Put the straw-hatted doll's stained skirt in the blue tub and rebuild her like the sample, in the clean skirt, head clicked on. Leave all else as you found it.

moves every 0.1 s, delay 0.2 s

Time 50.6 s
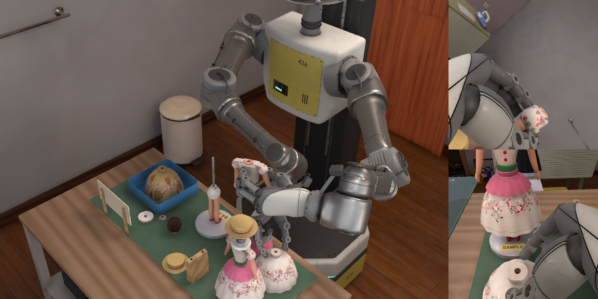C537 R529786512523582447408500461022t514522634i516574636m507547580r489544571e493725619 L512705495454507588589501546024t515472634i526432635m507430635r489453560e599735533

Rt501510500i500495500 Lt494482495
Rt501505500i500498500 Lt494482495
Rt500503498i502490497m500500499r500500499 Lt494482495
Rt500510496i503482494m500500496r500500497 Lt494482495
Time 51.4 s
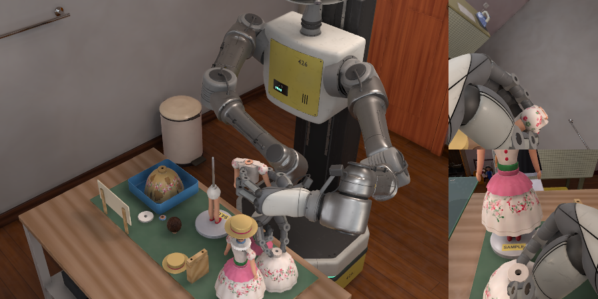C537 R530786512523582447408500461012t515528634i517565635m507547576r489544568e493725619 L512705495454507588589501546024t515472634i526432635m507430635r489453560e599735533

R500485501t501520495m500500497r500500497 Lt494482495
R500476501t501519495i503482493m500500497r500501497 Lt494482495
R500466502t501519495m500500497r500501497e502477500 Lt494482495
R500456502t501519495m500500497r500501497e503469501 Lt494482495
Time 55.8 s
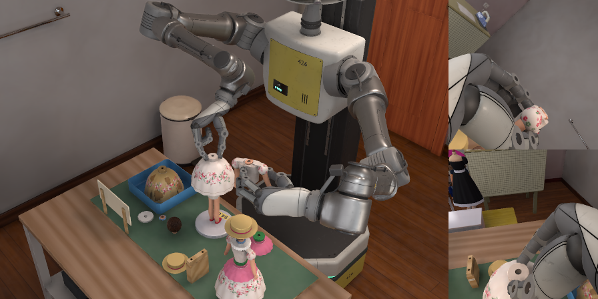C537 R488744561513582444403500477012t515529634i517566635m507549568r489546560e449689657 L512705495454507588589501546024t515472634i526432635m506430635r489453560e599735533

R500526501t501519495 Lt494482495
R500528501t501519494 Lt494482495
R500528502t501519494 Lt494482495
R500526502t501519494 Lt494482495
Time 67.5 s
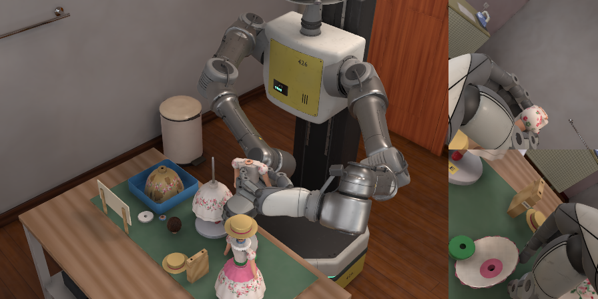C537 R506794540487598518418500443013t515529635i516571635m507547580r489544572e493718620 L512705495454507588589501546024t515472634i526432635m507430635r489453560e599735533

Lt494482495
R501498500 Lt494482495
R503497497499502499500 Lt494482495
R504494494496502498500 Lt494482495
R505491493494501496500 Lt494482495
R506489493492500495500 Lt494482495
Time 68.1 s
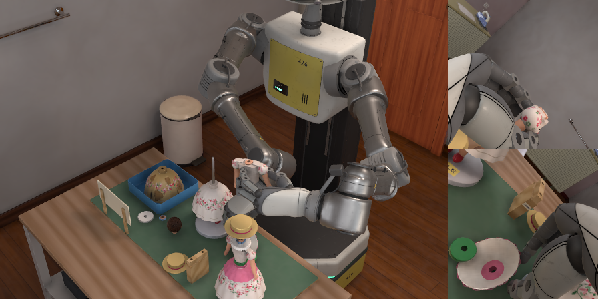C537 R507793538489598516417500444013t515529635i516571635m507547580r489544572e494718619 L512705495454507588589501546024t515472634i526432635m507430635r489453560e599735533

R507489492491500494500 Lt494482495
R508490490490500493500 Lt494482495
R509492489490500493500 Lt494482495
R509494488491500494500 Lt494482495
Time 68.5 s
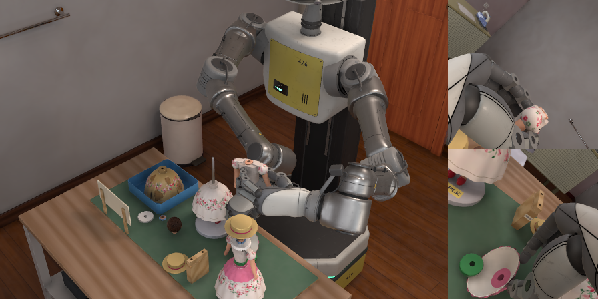C537 R510789534496600505417500445013t515529635i516571635m507547580r489544572e491716620 L512705495454507588589501546024t515472634i526432635m507430635r489453560e599735533

R509496488491500494500e498510500 Lt494482495
R509499488490500494500e497510501 Lt493482495
R508501488490500493500 Lt493482495
R509502489490500494500 Lt493482495
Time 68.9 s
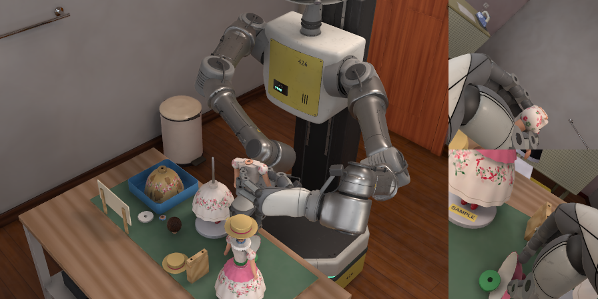C537 R515788526507599489417500445013t515529635i516571635m507547580r489544572e490718621 L512705495454507588589500546024t515472634i526432635m507430635r489453560e599735533

R509504490490500494500 Lt493482495
R507505492492500495500 Lt493482495
R504503495495500496500 Lt493482495
R502501498 Lt493482495
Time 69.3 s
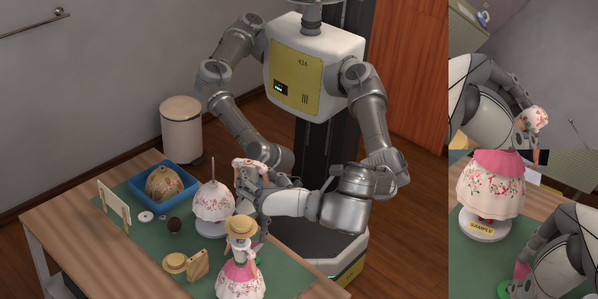C537 R518789521515596478417500445013t515529635i516571635m507547580r489544572e489721621 L512705495454507588589501546024t515472634i526432635m507430635r489453560e599735533

Lt493482495
R500499501499500500500 Lt493482495
Lt493482495
Lt493482495
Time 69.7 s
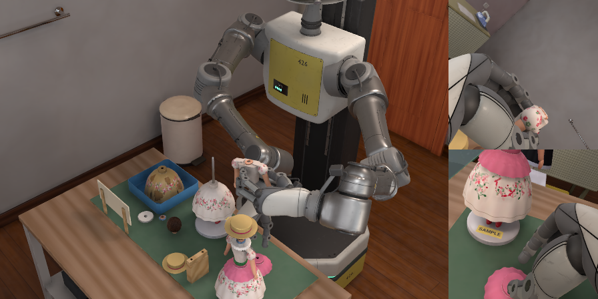C537 R519790520517595475417500445013t515529635i516571635m507547580r489544572e489722621 L512705495454507588589501546024t515472634i526432635m507430635r489453560e599735533

R500499502499500500500t500497500i500504500 Lt493482495
R500500503498502499500t499494499i500507500 Lt493482495
R499502503495504498500t499491499i500510500 Lt493482495
R499504504493506496500t499491500i500509500 Lt493482495
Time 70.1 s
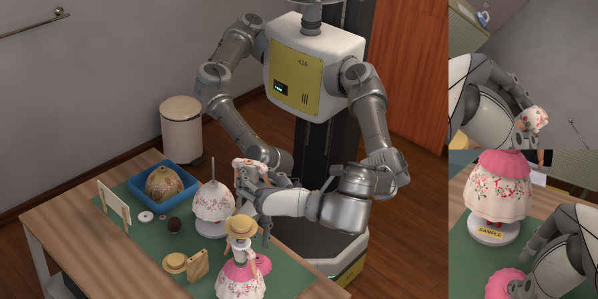C537 R519790520517595473416500445016t515528635i516573635m507547580r489544572e488722621 L512705495454507588589501546024t515472634i526432635m507430635r489453560e599735533

R499505505491508495500 Lt493482495
R500507505489510494500 Lt493482495
R500508504489510494500 Lt493482495
R499509504490509495500 Lt493482495
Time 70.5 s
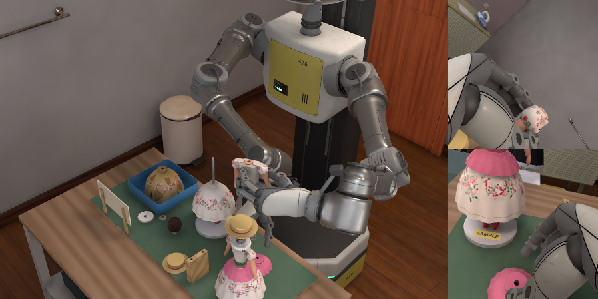C537 R519793520520589458410499456031t513518634i516584635m507547580r489544572e485723622 L512705495454507588589501546024t515472634i526432635m507430635r489453560e599735533

R499510504493507497500 Lt493482495
R500510503496504498500 Lt493482495
R500510502498502499500 Lt493482495
R500509501 Lt493482495
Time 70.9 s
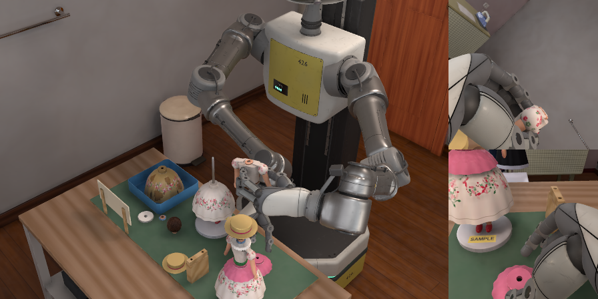C537 R519797521520582447406500466031t513518634i516584635m507547580r489544572e484727622 L512705495454507588589501546024t515472634i526432635m507430635r489453560e599735533

R500506501 Lt493482495
Lt493482495
Lt493482495
Lt493482495
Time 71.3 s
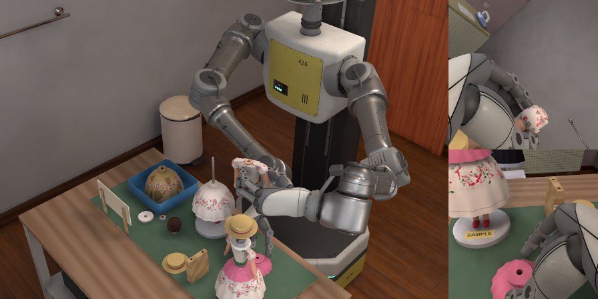C537 R519800521519582446406500467031t513518634i516584635m507547580r489544572e485729622 L512705495454507588589501546024t515472634i526432635m507430635r489453560e599735533

Rt501503500 Lt493482495
R500499502t501506500i500496500 Lt493482495
Rt502509500i500493500 Lt493482495
R500499502t502510500i500490500 Lt493482495
Rt502511500i500489500 Lt493482495
Rt501508500i500489500 Lt493482495
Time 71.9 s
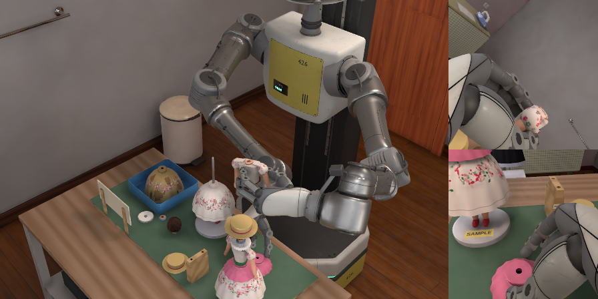C537 R519800521519582446406500466021t514525634i516579635m507547580r489544572e485729622 L512705495454507588589501546024t515472634i526432635m507430635r489453560e599735533

Rt500503499i501495499m500500499r500500499 Lt493482495
Rt501512496i502488496m500500497r500500497 Lt493482495
Rt502520493i503481493m500500496 Lt493482495
Rt502521493r500500497 Lt493482495
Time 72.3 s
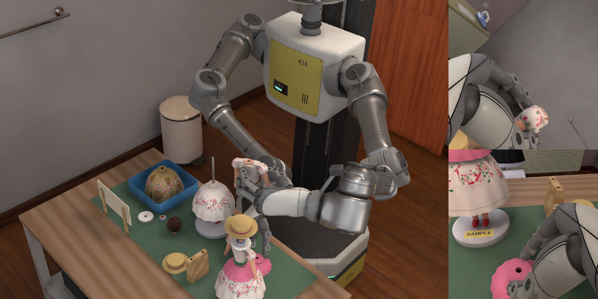C537 R519800521519582446406500466016t515528635i517574636m507547579r489544570e485729622 L512705495454507588589501546024t515472634i526432635m507430635r489453560e599735533

Rt502522493i503479494m500500497r500500497 Lt493482495
R500496502t502521494m500500497r500500497 Lt493482495
R500491502t502521494m500500497r500500497 Lt493482495
R500484501t502521494m500500497r500500497 Lt493482495
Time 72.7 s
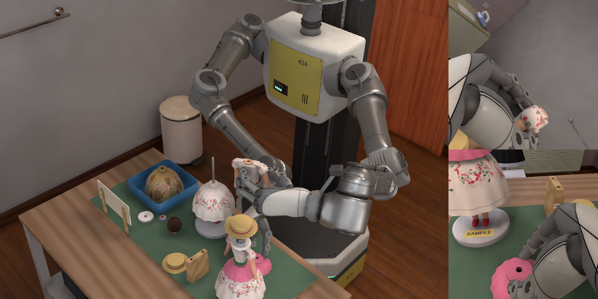C537 R519800521519582446406500466015t515530634i517574635m507547575r489544567e485728622 L512705495454507588589501546024t515472634i526432635m507430635r489453560e599735533

R500476501t502521494m500500497r500501497 Lt493482495
R499466501t502521494m500500497r500501497 Lt493482495
R500457501t502521494m500500497 Lt493482495
R500451501t502521494m500501497r500501498 Lt493482495
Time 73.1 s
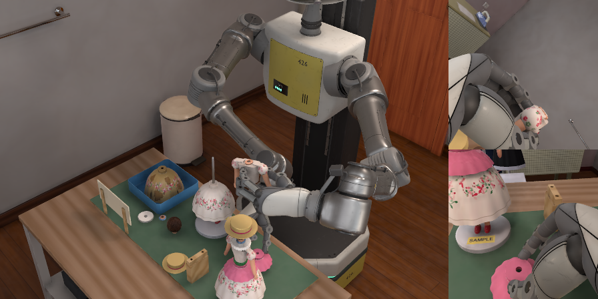C537 R519790521519582446406500466015t515529634i517574635m507547571r489545563e483722623 L512705495454507588589501546024t515472634i526432635m507430635r489453560e599735533

R500448502t502521494 Lt493482495
R500448502t502521494m500501499r500501499 Lt493482495
R500448501t502521494m500501499r499501499e500477504 Lt493482495
R500449502t502521494e500480504 Lt493482495
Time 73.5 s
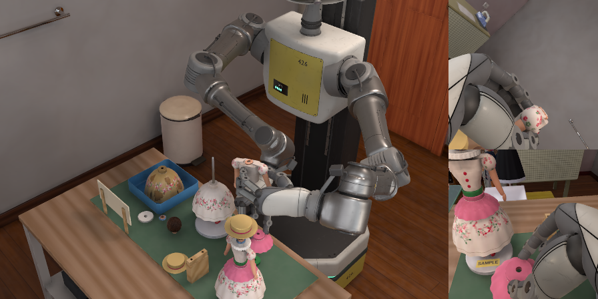C537 R519771521519582446406500467015t515529634i517574635m507548568r489545561e482709625 L512705495454507588589501546024t515472634i526432635m507430635r489453560e599735533

R499449503t502521494 Lt493482495
R495450507t502521494 Lt493482495
R491452513500501500500t502521494 Lt493482495
R485458522500502500500t502521494 Lt493482495
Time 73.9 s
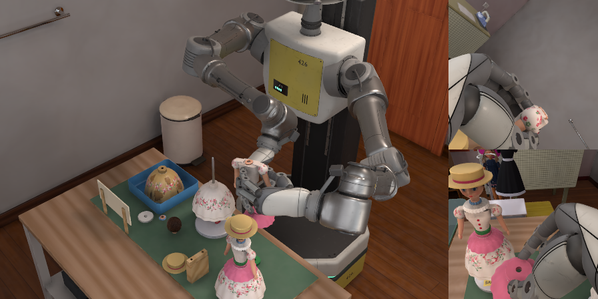C537 R518749522519582446406500466016t515529634i517574635m507549567r488546560e481698628 L512705495454507588589501546024t515472634i526432635m507430635r489453560e599735533

R479466530500502500500t502521494 Lt493482495i500504499
R474476535500503500500t502521494 Lt493482495
R471486539500503500500t502521494 Lt493482495
R470493541500503500500t503521494 Lt493482495
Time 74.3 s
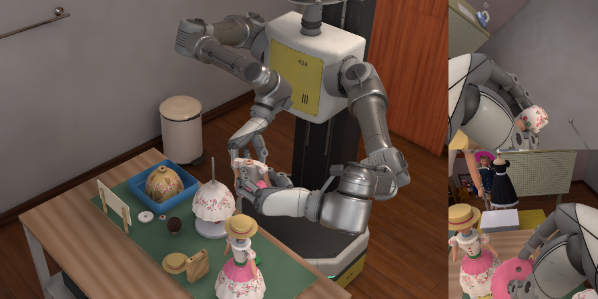C537 R509731534517582445405500470015t515529634i517574635m507549567r488546560e471688637 L512705495454507588589501546024t515472634i526432635m507430635r489453560e599735533

R470498542501504500500t503521494 Lt493482495
R470501542501504500500t503521494 Lt493482495
R470502542501503500500t503521494 Lt493482495
R476509534501502500500t503521494 Lt493482495
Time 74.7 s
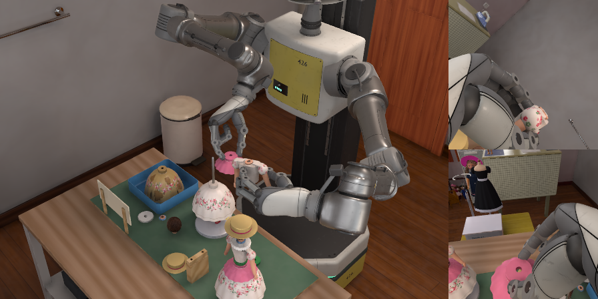C537 R496730551514581444403500475015t515529634i517574635m507549567r488546560e457684651 L512705495454507588589501546024t515472634i526432635m507430635r489453560e599735533

R485521521501502500500t503521494 Lt493482495
R493524510 Lt493482495
R498518504 Lt493482495
R500509502 Lt493482495
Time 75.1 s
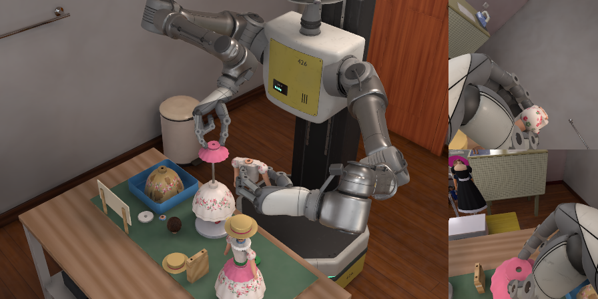C537 R489735561513582444403500477015t515529634i517574635m507549567r488546560e449687658 L512705495454507588589501546024t515472634i526432635m507430635r489453560e599735533

Lt493482495
R500500502 Lt493482495
Lt493482495
Lt493482495
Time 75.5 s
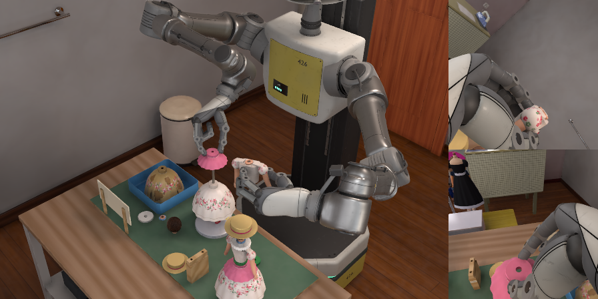C537 R489739561513582444403500477015t515529634i517574635m507549567r488546560e449688658 L512705495454507588589501546024t515472634i526432635m507430635r489453560e599735533

R500500501 Lt493482495
R501501502 Lt493482495
R502503502 Lt493482495
R501506502 Lt493482495
R500508501 Lt493482495
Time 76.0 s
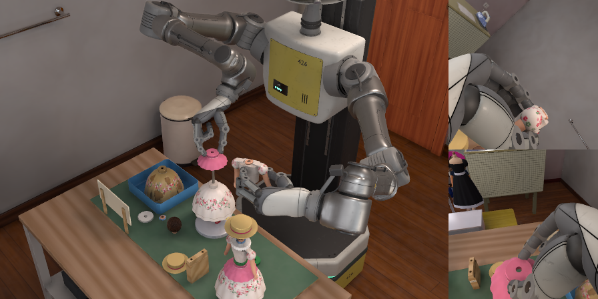C537 R489740561513582444403500477015t515529634i517574635m507549567r488546560e449688657 L512705495454507588589500546024t515472634i526432635m507430635r489453560e599735533

R500508501 Lt493482495
R500508502 Lt493482495
R500509502 Lt493482495
R500513501 Lt493482495
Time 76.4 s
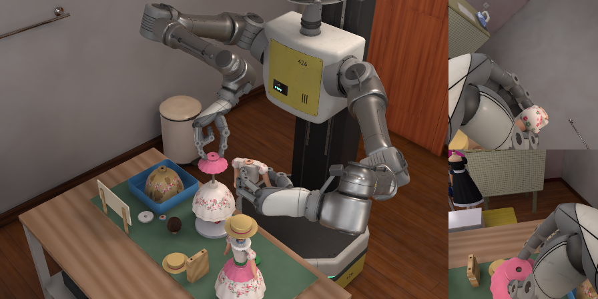C537 R489744561513582444403500477015t515529634i517574635m507549567r488546560e449690656 L512705495454507588589500546024t515472634i526432635m507430635r489453560e599735533

R500519501 Lt493482495
R500525502 Lt493482495
R500528502 Lt493482495
R500528502 Lt493482495
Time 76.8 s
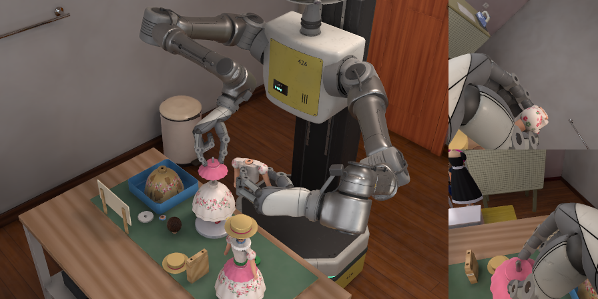C537 R489751561513582444403500477015t515529634i517574635m507549567r488546560e448695655 L512705495454507588589501546024t515472634i526432635m507430635r489453560e599735533

R501523501 Lt493482495
R500517502 Lt493482495
R500511502 Lt493482495
R500505501 Lt493482495
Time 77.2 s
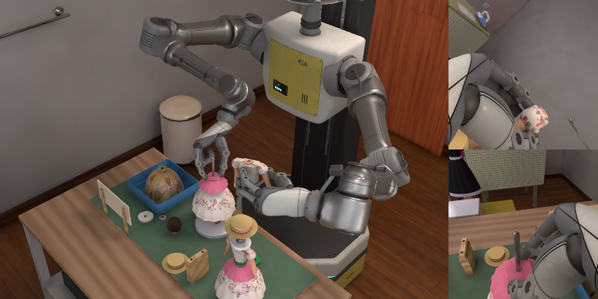C537 R489763561513582444403500477015t515529634i517574635m507549567r488546560e448701652 L512705495454507588589500546024t515472634i526432635m507430635r489453560e599735533

R500501501 Lt493482495
Lt493482495
Lt493482495i499504499
Rt504520494i502481494 Lt493482495
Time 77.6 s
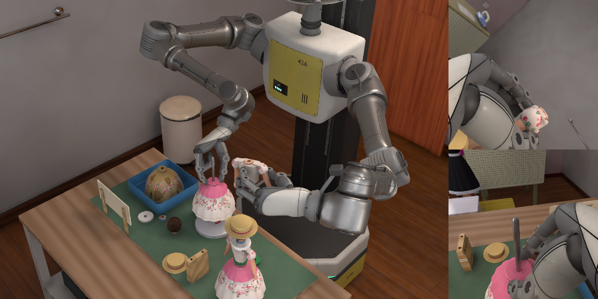C537 R489765561513582444403500477015t515529634i517574635m507549567r488546560e448702652 L512705495454507588589501546024t515472634i526432635m507430635r489453560e599735533

Rt503518495i501483495 Lt493482495
Rt501506500i499497501m500499502r501500501 Lt493482495
Rt498488503i499519503m500499506r501499504 Lt493482495
Rt495471502i499530501m500498508r500499506 Lt493482495
Rt494467499i500534497m500498509r500500507 Lt493482495
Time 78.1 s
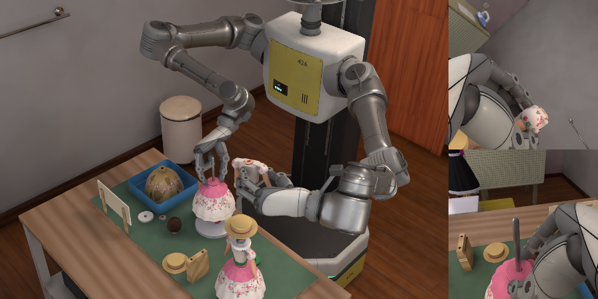C537 R489765561513582444403500477025t514524636i516584638m507547571r489546562e448702652 L512705495454507588589501546024t515472634i526432635m507430635r489453560e599735533

Rt496475497m500500507r500499506 Lt493482495
Rt498485497r500499505 Lt493482495
Rr500498503 Lt493482495
Rt500498500i500501500r500499502 Lt493482495
